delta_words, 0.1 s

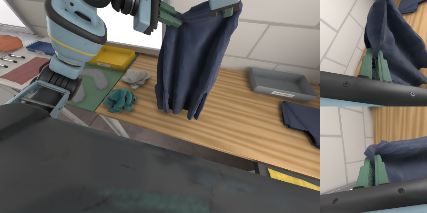R 168 76 350, 52 64 57, -6 69 -72, 7. L 48 110 386, 86 40 31, -6 69 -72, 7. Base. Head 15 55. Camera 1367, 0 82 57, 100 0 0

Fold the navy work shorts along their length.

R right 7 down 25 away 8 tipaway 1 tipleft 1 close 1 L right 6 down 22 away 9 tipaway 1 tipleft 1 close 2 B500500500 E499500
